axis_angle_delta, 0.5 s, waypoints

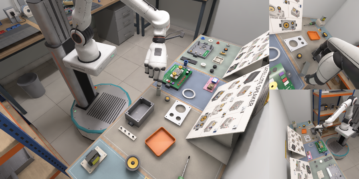R 631 -93 970, 1 0 -100, 25 -97 1, 58, tips 21 12 177, 22 121 178, 9 62 105, -14 57 94, -30 55 84. Camera 815 -714 1609, -32 58 -75, 90 43 -5

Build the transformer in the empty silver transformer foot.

position: -0.1 0.4 -5.4; rotation: 0.87 0.21 -0.45 0.2; gripper: 5.2; thumb: 0.1 0.5 0.0; index: 0.0 -0.6 0.0; middle: 0.0 0.0 0.0; ring: 0.0 0.1 -0.1; little: 0.0 0.1 -0.1
